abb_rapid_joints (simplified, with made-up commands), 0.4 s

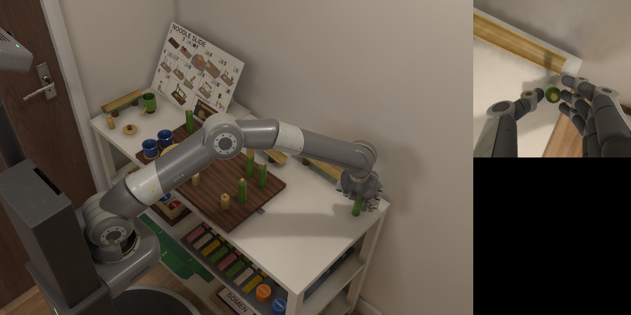R joints 21 55 -24 61 22 67 -2, 750 -370 92, 34 5 -94, 36 -93 8, 30, tips 0 -27 175, 30 26 178, 0 26 178, -30 26 178. Torso joints 641. Base. Camera -287 -853 1371, 49 50 -71, 71 -70 0
MoveAbsJ [20.8,54.7,-24.0,60.6,21.5,67.2,-2.4], v10, fine, tool0;
g_MoveTo 29.5;
Set_thumb [0.0,-27.3,175.4];
Set_index [30.3,25.7,177.8];
Set_middle [0.0,25.6,178.0];
Set_ring [-30.3,25.6,177.7];
Set_torso [641.0];
Set_base [0.0,0.0,0.0];

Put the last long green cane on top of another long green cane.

g_MoveTo 10.2;
Set_thumb [0.0,-23.4,175.6];
Set_index [30.3,21.2,177.9];
Set_middle [0.0,20.9,178.3];
Set_ring [-30.3,21.1,177.8];
Set_base [0.1,0.0,0.0];
